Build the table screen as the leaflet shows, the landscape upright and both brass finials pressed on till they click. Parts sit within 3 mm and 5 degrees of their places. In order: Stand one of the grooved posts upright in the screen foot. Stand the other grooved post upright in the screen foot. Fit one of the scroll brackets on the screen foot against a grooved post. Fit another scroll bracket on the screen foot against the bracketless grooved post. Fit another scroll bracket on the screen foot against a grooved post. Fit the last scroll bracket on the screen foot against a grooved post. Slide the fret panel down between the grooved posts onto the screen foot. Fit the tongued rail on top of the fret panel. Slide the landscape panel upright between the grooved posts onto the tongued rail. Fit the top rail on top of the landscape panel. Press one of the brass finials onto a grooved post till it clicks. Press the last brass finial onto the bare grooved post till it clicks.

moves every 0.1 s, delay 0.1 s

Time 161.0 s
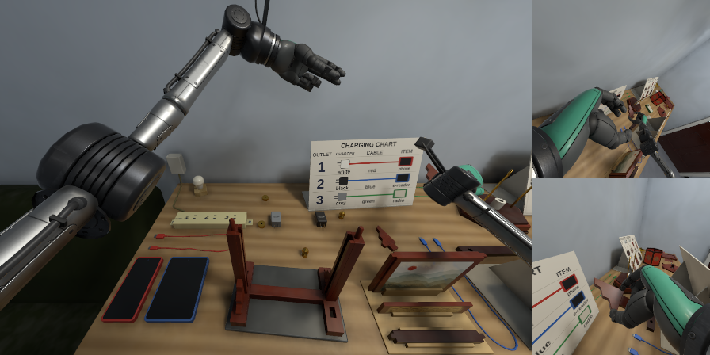C536 R620581355525573564592461509025t515518624i515573625m506545562r489542556l478542551e615576244 L537517362580536452456481412033t515477624i524429625m506429626r490460566l478460559e452535297 E500530

R460462494510495491500
R461462494511495491500
R461462495511495491500e496500511
R461462495511496491500e495499513
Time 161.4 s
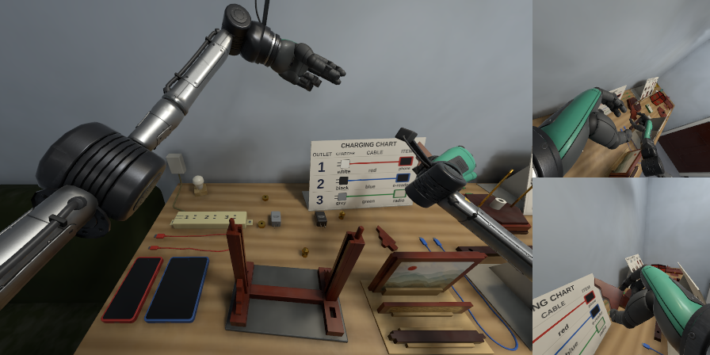C536 R603564353529558576585448508025t515518624i515573625m506545562r489542556l478542551e613577247 L537517362580536452456481412033t515477624i524429625m506429626r490460566l478460559e452535297 E500530

R462463495510496491500
R467468495509496492500
R474475496507497494500
R481481497506497495500
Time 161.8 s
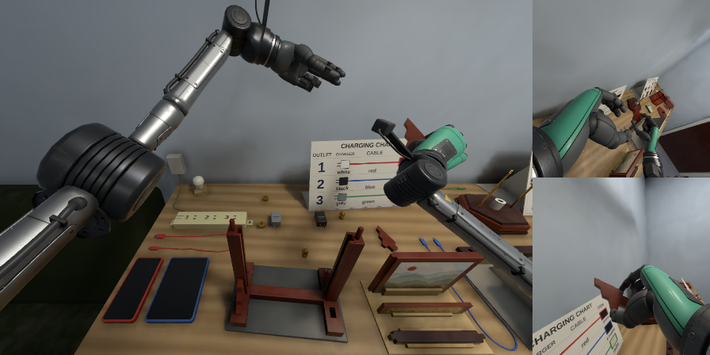C536 R589550352531544584578437505025t515518624i515573625m506545562r489542556l478542551e610578254 L537517362580536452456481412033t515477624i524429625m506429626r490460566l478460559e452535297 E500530

R487487498504498497500
R493493499502499498500t500516497r500501500
hold
hold
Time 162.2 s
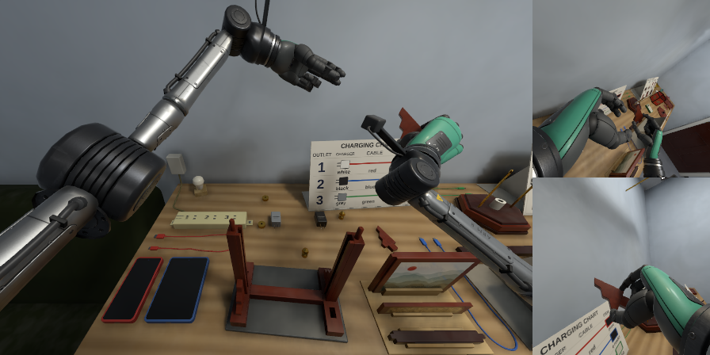C536 R585547351530540586576435504025t514518624i515573625m506545562r490543556l478542551e609578255 L537517362580536452456481412033t515477624i524429625m506429626r490460566l478460559e452535297 E500530

hold
hold
hold
B494497500
B483491500
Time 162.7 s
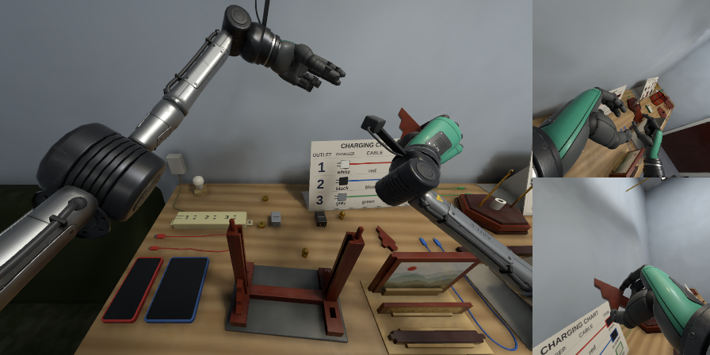C536 R585547351530540586575435504025t514518624i515573625m506545562r490543556l478542551e609578254 L537517362580535452456480412033t515477624i524429625m506429626r490460566l478460559e452535296 E500530

B472485500
L505495492501500500500 B464481500
L504496493 B458478499
B457477499
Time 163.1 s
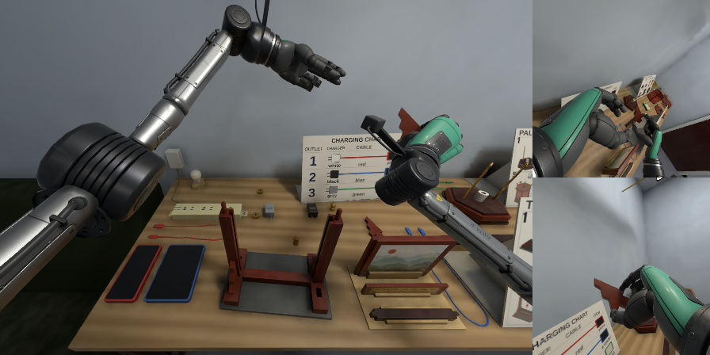C536 R585547352530540586576435504025t514518624i515573625m506545562r490543556l478542551e609578255 L537517362580535452456481412033t515477624i524429625m506429626r490460566l478460559e452535297 E500530

B460479500
R499500502 B466482500
B476487500
B488493500
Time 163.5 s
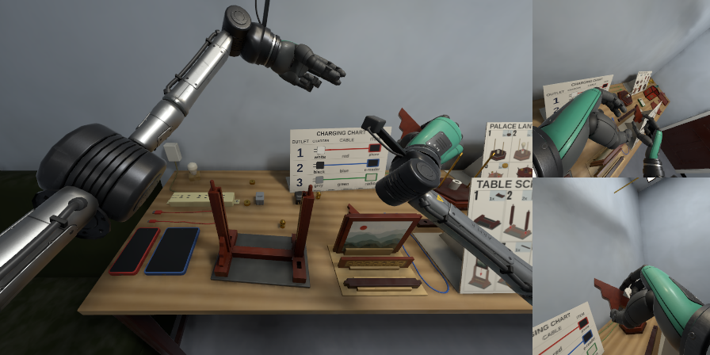C536 R585546352530540587576435504025t514518624i515573625m506545562r490543556l478542551e608578256 L537516363580536452456481412033t515477624i524429625m506429626r490460566l478460559e451535298 E500530

hold
hold
hold
hold
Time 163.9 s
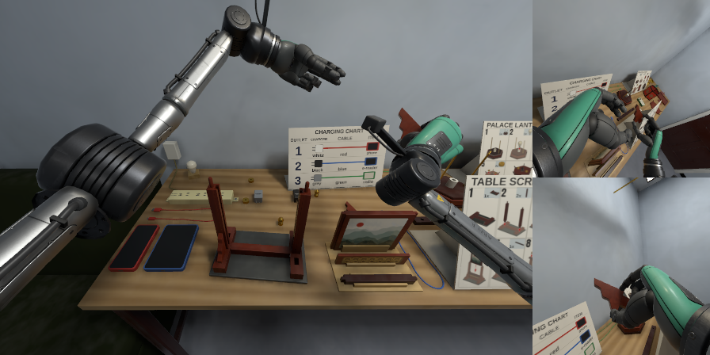C536 R585547351530540586575435504025t514518624i515573625m506545562r490543556l478542551e609578254 L537517363580535452456481412033t515477624i524429625m506429626r490460566l478460559e452535296 E500530

hold
hold
hold
hold
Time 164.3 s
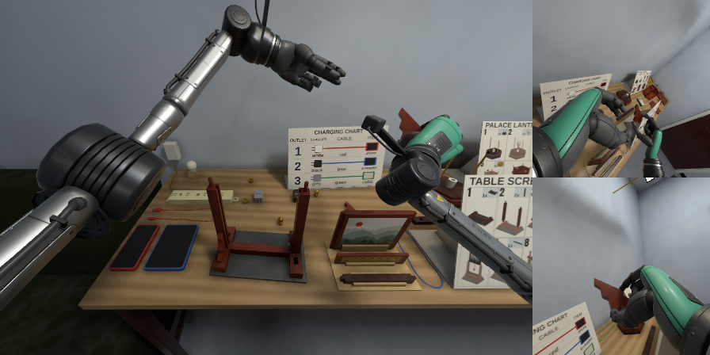C536 R585547351530540586576435504025t514518624i515573625m506545562r490543556l478542551e609578255 L537517362580535452456481412033t515477624i524429625m506429626r490460566l478460559e452535297 E500530

hold
R494496498502499498500
R487492495504498497500
R480488494506497495500
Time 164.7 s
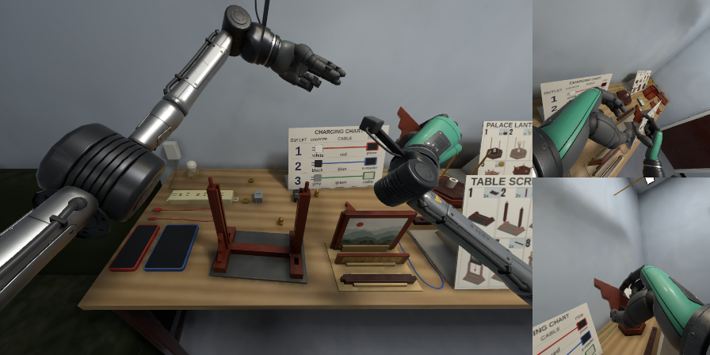C536 R583545351530537588574433503025t514518624i515573625m506545562r490543556l478542551e608579256 L537517362580535452456481412033t515477624i524429625m506429626r490460566l478460559e452535297 E500530

R474484493508497493500
R467481492511496491500
R462478491513494490500e492500511
R459477491513494489500e491499513
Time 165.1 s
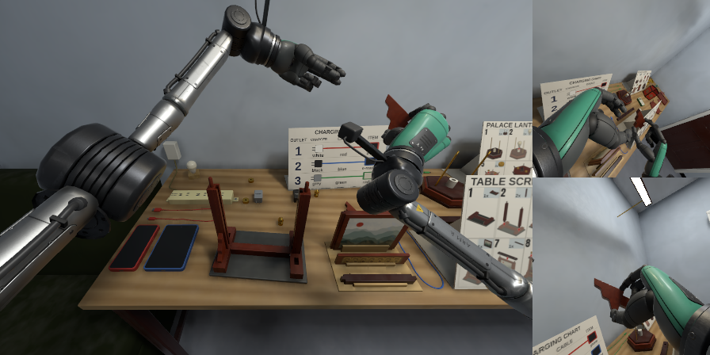C536 R567535347527517595563423496025t514518624i515573625m506545562r490543556l478542551e605580259 L537517362580535452456481412033t515477624i524429625m506429626r490460566l478460559e452535297 E500530

R460477492512495489500e488500515
R467481497509496492500e486501515
R475487502505497496500e487501514
R485492504
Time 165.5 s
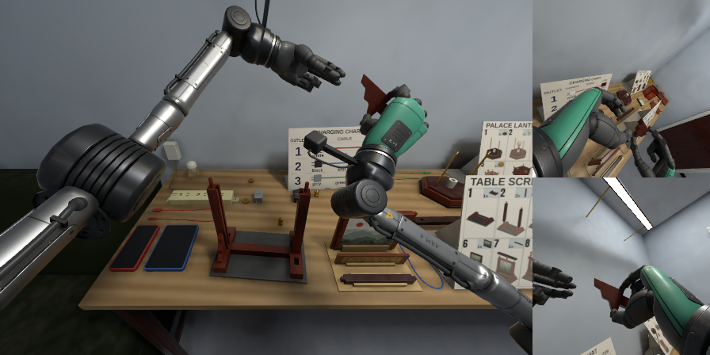C536 R554528347524505597556418490025t514518624i515573625m506545562r490543556l478542551e599580266 L537517363580535452456481412033t515477624i524429625m506429626r490460566l478460559e452535297 E500530

R493496503
R497498502
hold
hold
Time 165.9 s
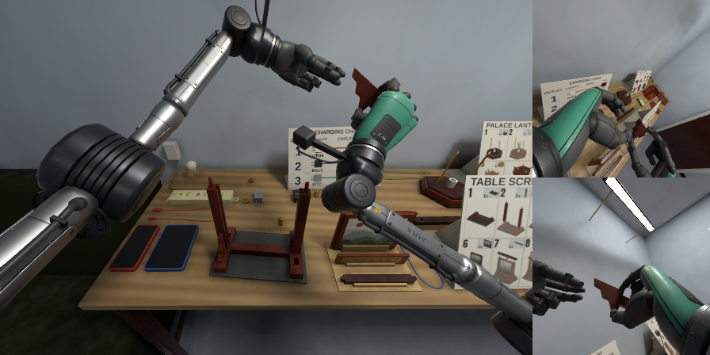C536 R552527348523504597556418490025t514518624i515573625m506545562r490543556l478542551e597580268 L537517363580535452456481412033t515477624i524429625m506429626r490460566l478460559e452535297 E500530

Rt502517497i502485497
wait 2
L506502494t500495500i500505500m500505500
L513505487499501501500e496505501
L520508482498502501500m500506500e497506501
L523509480498502501500t500496500i500505500m500506500
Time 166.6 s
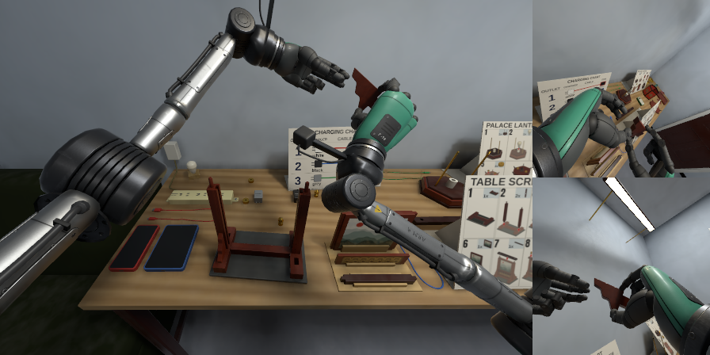C536 R552527348523504597556418490025t514518624i515573625m506545562r490543556l478542551e597580268 L541518359579536451455480413025t515473624i524433625m506434626r490460566l478460559e451537297 E500530

L520509483t500496500i500505500m500506500
L515506489t500496500i500505500m500506500
L509504493t500496500i500505500m500506500
L506502495t500496500i500505500m500506500
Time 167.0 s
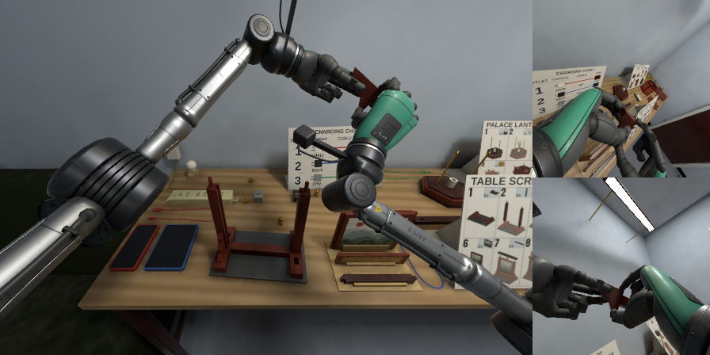C536 R552527348523504597556418490025t514518624i515573625m506545562r490543556l478542551e597580268 L549522353579535449454478414014t515469624i524439625m506441626r490460566l478460559e452540297 E500530

L503501497t500496500i500505500m500501499
Lt500498500i500505500
Lt500497499i499502499m500504498
Lt501490497i498505498m500508497r500500498l501500499
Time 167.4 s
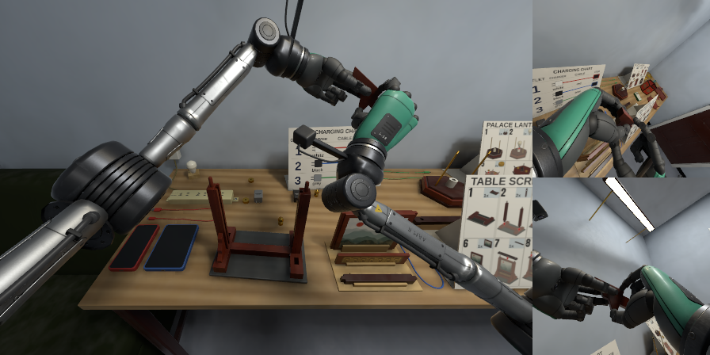C536 R552527347523504597556418490025t514518624i515573625m506545562r490543556l478542551e597580268 L550522352579535449454478414010t515467625i524443626m506442625r490460566l478460559e452541297 E500530

Lt502483494i498508496m499511496r500500497l501500497
Lt502482493i498509496
Lm499511496r500500497
R500500500 Lr500500497l500500498
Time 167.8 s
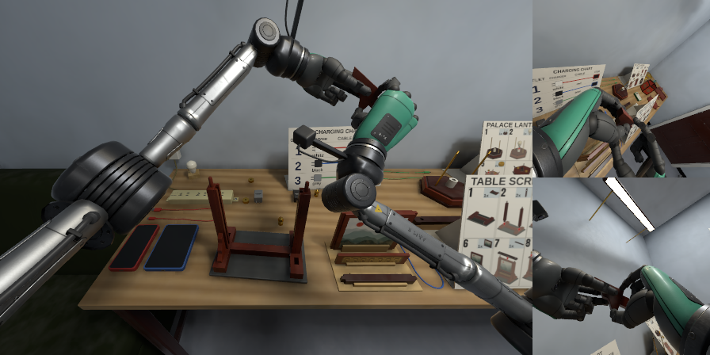C536 R552527347523504597556418490025t514518624i515573625m506545562r490543556l478542551e597580268 L550522352579535449454478414007t515465624i523443625m506443626r490460563l479460557e452541297 E500530

Rt501512498i501489498 Lt502483494m500511495l501499498
Rt500504500i500496500 L499499500i499509497r500500497l501499498
R500500499t500499500i500501500 Ll500499498
R499500498t500499500i500501500 L498499501500501500500t501483494r500499497l500500498
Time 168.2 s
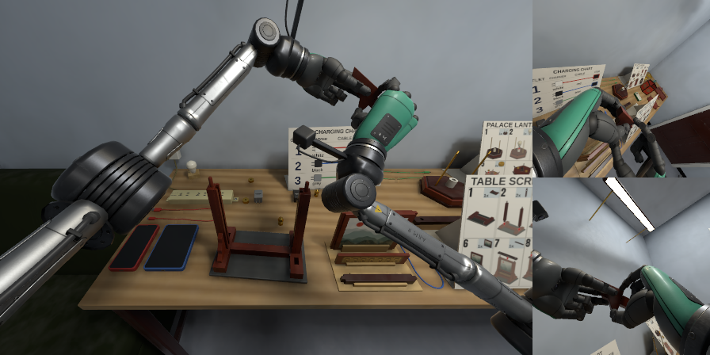C536 R552527347523504597556418490026t514518624i515574626m506545562r490543556l478542551e597580268 L550522352579535449454478414007t515465624i524443625m507444626r490460560l479459554e452541297 E500530

R499500496t500498500i500501500 L496499501501501501500
R497499488t500498500i500502500 L493500503501501501500r500499498l500499498
R497501481500499501500t500494500i500506500m500500502r500499501l500499501 L489502503502502501500
R500512483500494505500t500490500i500511500m500499506r500500503l500500503 L484509502505505501500r499499498
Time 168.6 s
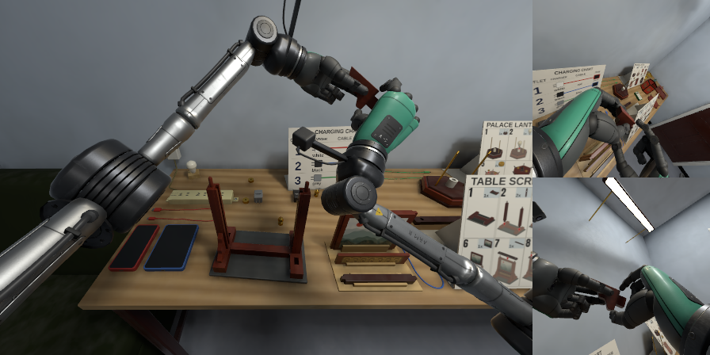C536 R551527344523504597556418490030t514516624i515576626m506545563r490543556l478542551e597581266 L548522353577537449453479414007t515465624i524444625m507444626r490459557l479459552e451540297 E500530

R506523490501489509500t500490500i500512500m500498507r500498506l500499504e518503475 L479518501508508502500
R512530502501487512500t501493500m500499507r500499503l501498506e523499472 L474527501510511503500
R515532512500486513500m500500506r500497504e522496472 L471532500512513504500
R516533516500486513500r500499505l501499502e521494474 L469535500512514504500
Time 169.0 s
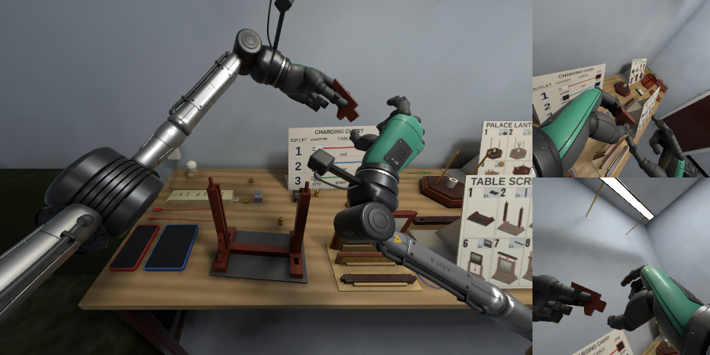C536 R554537342507505600568427499045t515505624i515588626m506543571r490541561l478540556e606582255 L538532353569546444443487419007t515465624i524444625m507444626r490458556l478458551e446545297 E500530

R516532516500486513500l500500502e520491475 L469534499512515504500
R516533516498486514500m500500501r500500502e518489477 L469534498512515504500
R517532516497486514500r500500501 L470534498513514504500
R518532515495487513500 L470535498513514504500
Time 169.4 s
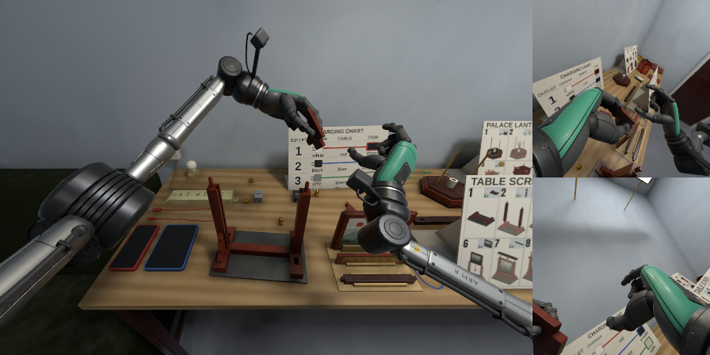C536 R560552349485505599580442515047t515504624i515589626m506543574r490540565l478540559e614577245 L524547353553560441427497432007t515465624i524444625m507444626r490458556l478458551e441550296 E500530

R519531515492488512500l501499501 L469535498512514504500
R519527513488489510500 L469534498512514504500
R518523511485491507500 L470534498513514505500
R517518509483493505500 L470534497513514505500
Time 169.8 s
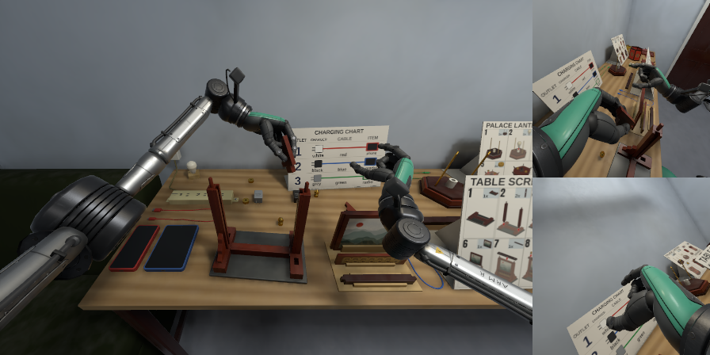C536 R568564355467514593584459536047t515504624i515589626m506543574r490540566l479539560e620569239 L510563352537574444415504448007t515465624i524444625m507444626r490458556l478458551e437555295 E500530

R516514508481495503500 L470535497512514504500
R514510506481496501500 L470535497512514504500
R513508504481497500500 L469535498512514504500
R512505503480498499500 L469534497512514504500
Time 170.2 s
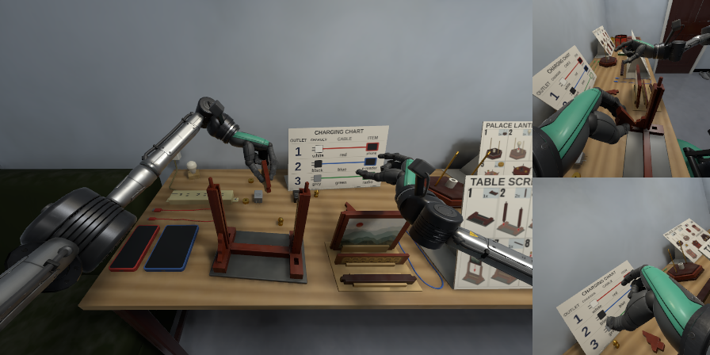C536 R574571358459536584582475551047t515504624i515589626m506543574r490540566l479539560e625558238 L496579351521585452405506468007t515465624i524444625m507444626r490458556l478458551e432559293 E500530

R511504503480499498500 L469534497513514504500e483508494
R510504503480499497500 L470535497513514504500
R510505503481499496500 L470535497512514504500
R509508504481500496500 L470535495512514505500
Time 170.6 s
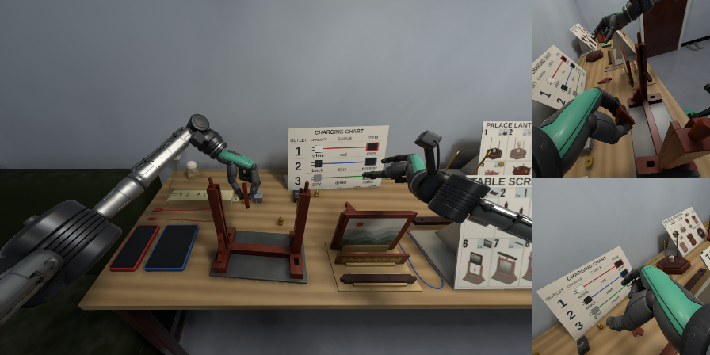C536 R579574359459559569580488558047t515504624i515589626m506543574r490540566l479539560e625554241 L483594351508594466401504489007t515465624i524444625m507444626r490458556l478458551e425563290 E500530

R508511505481501496500e493507520 L470535494512513504500
R506513506481502496500e490509524 L477530491509510503500
R505516507481503495500 L486523489505506502500
R505519508482503494500 L494513490502503501500
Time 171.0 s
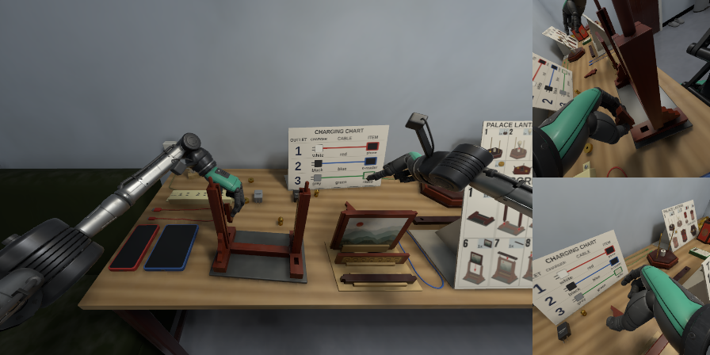C536 R582580361463578550581501559047t515504624i515589626m506543574r490540566l479539560e621558250 L471608348498598480400499507007t515465624i524444625m507444626r490458556l478458551e418569285 E500530

R504523509482504493500 L498507493
R502527511483505492500 L500501497500500500500
R500531512484506491500 L500500498
R498535512485508490500
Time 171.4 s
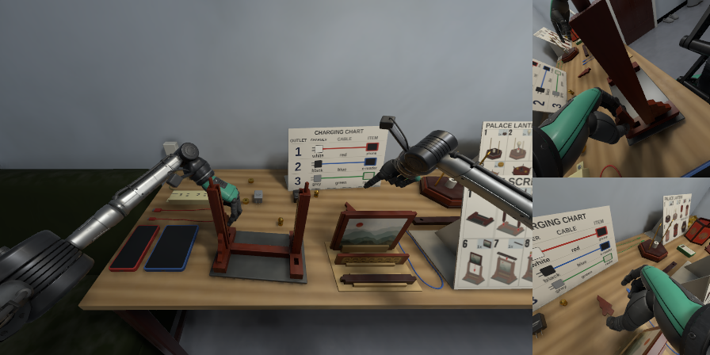C536 R583594364476593526585507552047t515504624i515589626m506543574r490540566l479539560e612564263 L470611345497598481400498508007t515465624i524444625m507444626r490458556l478458551e416570284 E500530

R497537513486509490500
R495540514487509489500
R495541514488509488500e465506530 L500500500
R495532511492507490500
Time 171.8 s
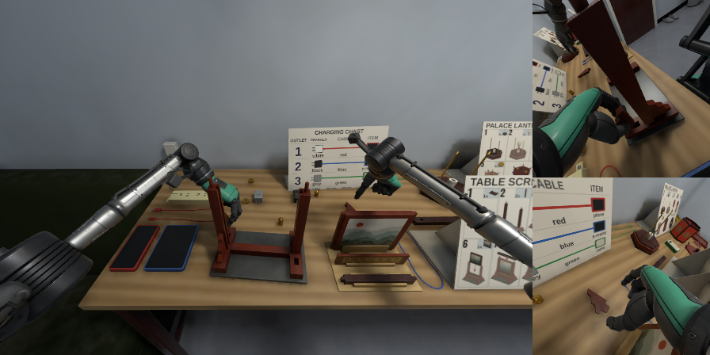C536 R582609368491599510591504541047t515504624i515589626m506543574r490540566l479539560e598568277 L470611345497598481400498508007t515465624i524444625m507444626r490458556l478458551e416571284 E500530

R497520507495504494500
R499512504497503496500
R500508502
R500504501500501499500
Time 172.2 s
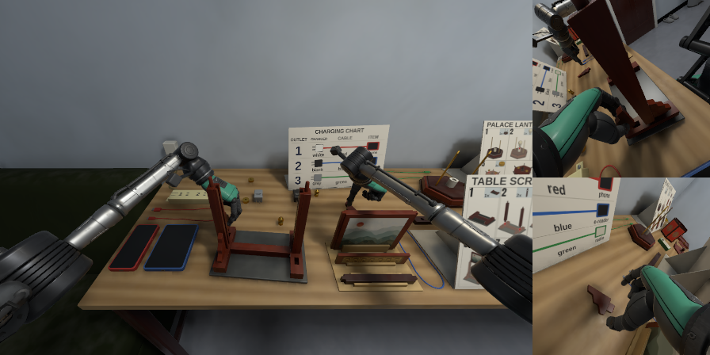C536 R581617371501600502594499535047t515504624i515589626m506543574r490540566l479539560e591568281 L470611345497598481400499508007t515465624i524444625m507444626r490458556l478458551e416570283 E500530

hold
hold
hold
L500500498
